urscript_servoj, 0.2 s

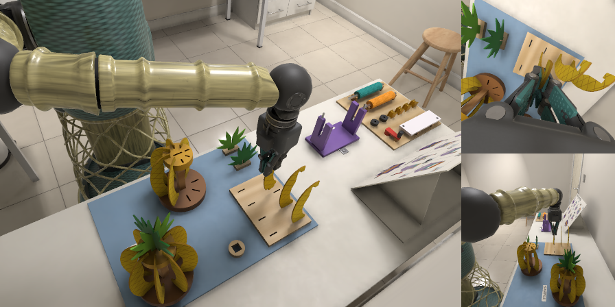R joints 111 -7 79 80 112 81 -27, 650 342 160, 1 0 -100, 94 33 1, 2. Torso joints 533. Camera 1047 52 760, -59 27 -76, 36 93 5
servoj([1.9298, -0.1156, 1.3725, 1.3911, 1.9621, 1.4113, -0.4660])
rq_move(250)
set_torso([0.533])

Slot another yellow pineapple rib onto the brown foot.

servoj([1.9143, -0.0360, 1.4026, 1.4692, 1.9352, 1.4361, -0.7515])
rq_move(255)
